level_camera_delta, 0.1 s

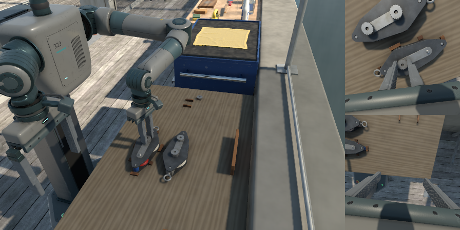R -301 476 433, 0 100 0, -32 0 -95, 128. L -129 688 768, 0 100 0, -56 0 -83, 28. Base. Camera 739, -3 60 80, 100 4 0

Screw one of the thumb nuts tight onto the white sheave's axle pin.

R500501500500500500500 L500500500500572500472 B500500500
